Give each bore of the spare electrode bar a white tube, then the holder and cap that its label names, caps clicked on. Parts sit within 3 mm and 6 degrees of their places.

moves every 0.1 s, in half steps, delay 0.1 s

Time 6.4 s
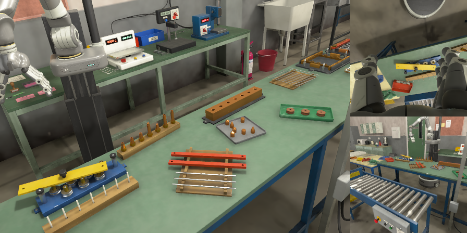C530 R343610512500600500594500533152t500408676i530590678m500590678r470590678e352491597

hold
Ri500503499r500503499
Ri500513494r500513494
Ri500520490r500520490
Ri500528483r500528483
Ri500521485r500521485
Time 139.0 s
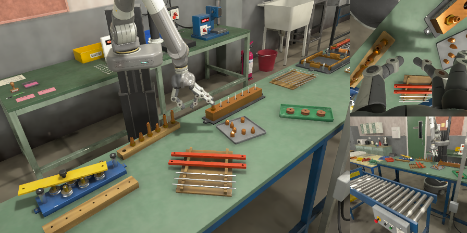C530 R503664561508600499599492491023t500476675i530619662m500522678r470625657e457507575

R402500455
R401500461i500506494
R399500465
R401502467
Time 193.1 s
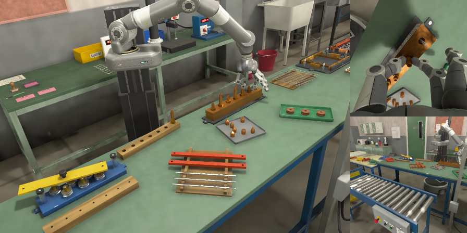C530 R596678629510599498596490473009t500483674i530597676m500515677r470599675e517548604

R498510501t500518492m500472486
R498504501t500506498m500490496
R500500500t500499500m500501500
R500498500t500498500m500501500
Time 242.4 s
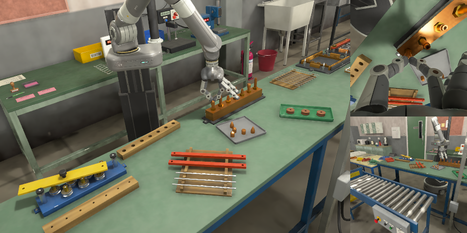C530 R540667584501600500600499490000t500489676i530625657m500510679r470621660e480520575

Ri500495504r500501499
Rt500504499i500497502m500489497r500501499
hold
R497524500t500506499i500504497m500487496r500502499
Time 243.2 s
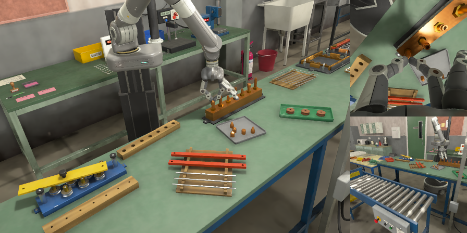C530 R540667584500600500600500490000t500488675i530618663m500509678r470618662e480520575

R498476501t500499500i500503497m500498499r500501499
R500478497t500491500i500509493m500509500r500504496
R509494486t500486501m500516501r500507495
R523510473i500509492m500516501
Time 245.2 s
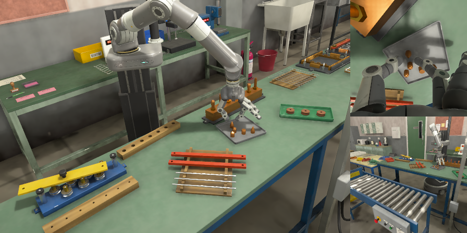C530 R560683558500600500600500490028t500473676i530624657m500525678r470625657e490545562

R500538500m500494500
R500526500t500505500m500494500
R500512500t500505500m500494500
Rt500502500m500494500
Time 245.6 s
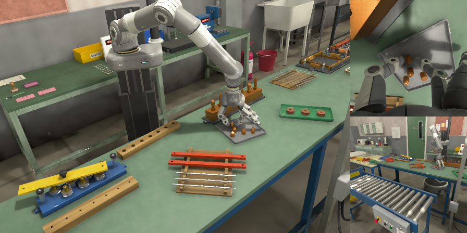C530 R560692558500600500600500490019t500477676i530624657m500520678r470625657e493551562

Rt500505498i500499501m500491496r500499501
Rt500515494i500494505m500477489r500495504
Rt500524488i500493506m500465480r500493506
Rt500526487i500492506m500463479r500492506
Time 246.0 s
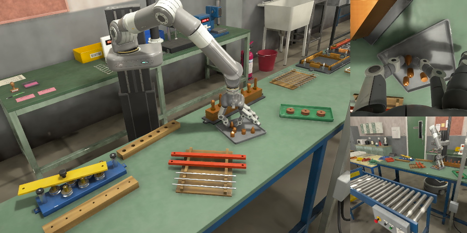C530 R560693558500600500600500490015t500479676i530623659m500517678r470623658e493551562

R500498500t500526488i500492506r500492506
R500486500i500492506r500492506
R498472501i500492505r500492505
R495464514500504500500i500492505r500492505
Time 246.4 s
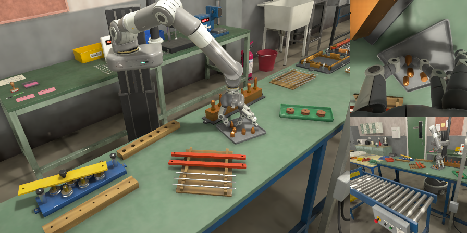C530 R561692558500600500600500490013t500480675i530613666m500516677r470613666e493550562

R493456528500512500500i500492505r500492505
R488444544499522498500i500492505r500492505
R483434557499528498500i500492504r500492505
R480432564500532500500e483430537
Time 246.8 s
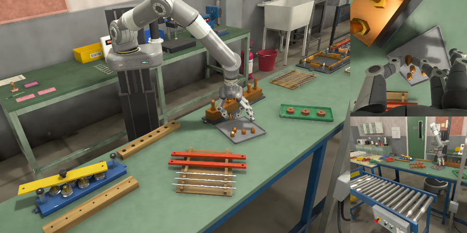C530 R559682564501600500598499481013t500480675i530603672m500516677r470604672e490540566

R482432566500534500500i500496502r500496502e481434541
R482434566499534498500i500496502r500499500e481434549
R481434569499534498500
R482440566500534500500r500499500
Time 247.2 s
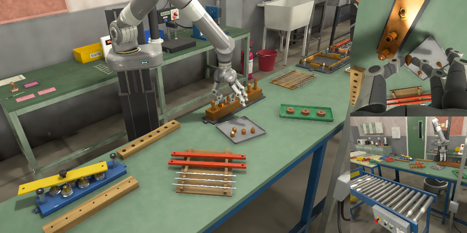C530 R555667578503600498590497457013t500480675i530597676m500516677r470597676e486524576

R483450557500530500500i500499500r500497501
R487466542500522500500
R493482530500514500500
R496494515
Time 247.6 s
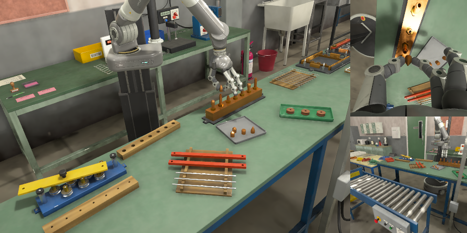C530 R552656590503600497579495439013t500480675i530594677m500516677r470596676e483513587

hold
hold
hold
R502512499506500505500
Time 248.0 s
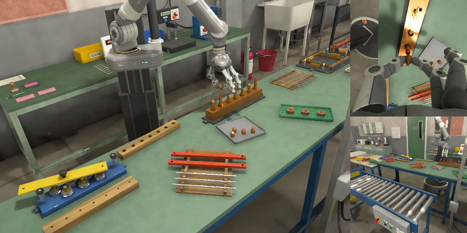C530 R551655593503600496576496435013t500480675i530594676m500516677r470595676e483512588

R503526498509500508500
R505532496505500506500
R502528499
R497522502
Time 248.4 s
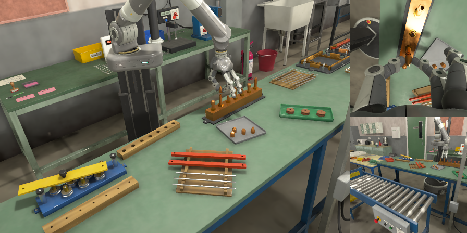C530 R551659593499600500576501435013t500480675i530594676m500516677r470595676e486517584

R498516501
R500510500
hold
hold
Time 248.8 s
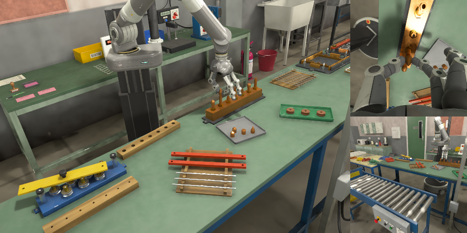C530 R551662593498600500576501435013t500480675i530594676m500517677r470595676e488519584

R499498498
R499488498
R500488500
R500494500
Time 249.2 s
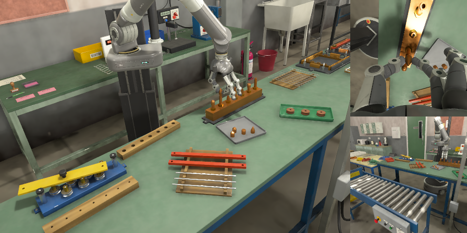C530 R551661593498600500576502435013t500480675i530594676m500517677r470595676e487518584

hold
R502504499
R500512500
R500516500
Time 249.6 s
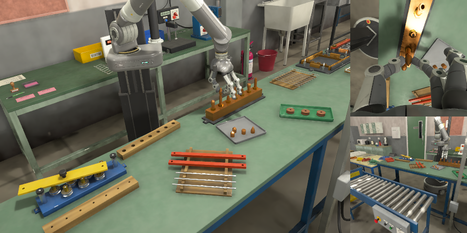C530 R551661593498600500576501435013t500480675i530594676m500517677r470595676e487518584

R500510500
hold
hold
R500498500
